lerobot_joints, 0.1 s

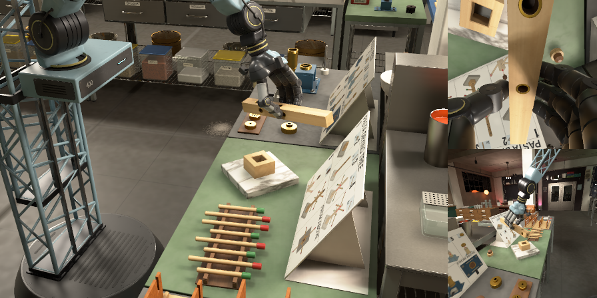R joints 14 32 23 116 -62 18 -4, 759 43 232, 43 -4 -90, 39 91 15, 28, tips 0 -27 175, 30 25 178, 0 25 178, -30 25 178. Torso joints 586. Camera 1030 -1270 872, -29 81 -50, 95 32 -2
{"j1.pos": 13.6, "j2.pos": 31.8, "j3.pos": 23.2, "j4.pos": 115.6, "j5.pos": -61.5, "j6.pos": 18.0, "j7.pos": -4.2, "grip.pos": 18, "thumb_x.pos": 0.0, "thumb_y.pos": -26.6, "thumb_z.pos": 175.3, "index_x.pos": 30.3, "index_y.pos": 24.8, "index_z.pos": 177.7, "middle_x.pos": 0.0, "middle_y.pos": 24.7, "middle_z.pos": 178.3, "ring_x.pos": -30.3, "ring_y.pos": 24.6, "ring_z.pos": 178.1, "t1.pos": 585.6}

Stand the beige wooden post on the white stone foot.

{"j1.pos": 16.5, "j2.pos": 31.1, "j3.pos": 26.3, "j4.pos": 116.9, "j5.pos": -66.3, "j6.pos": 19.9, "j7.pos": -19.1, "grip.pos": 9, "thumb_x.pos": 0.0, "thumb_y.pos": -3.9, "thumb_z.pos": 166.7, "index_x.pos": 30.3, "index_y.pos": 13.5, "index_z.pos": 174.6, "middle_x.pos": 0.0, "middle_y.pos": 11.0, "middle_z.pos": 174.1, "ring_x.pos": -30.3, "ring_y.pos": 11.0, "ring_z.pos": 173.9, "t1.pos": 586.1}
